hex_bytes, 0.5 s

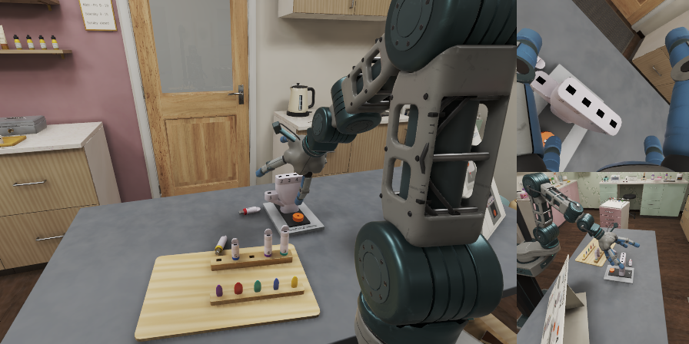R 95 307 708, -21 67 71, 96 0 28, 160, tips 0 -93 157, 95 0 157, 0 94 158, -94 0 158. Base. Camera 1322, 0 41 91, 100 0 0

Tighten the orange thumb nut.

82A7FE7D57F279F8672458008E47FA72D8007FD8007468018CE8007F6800800800
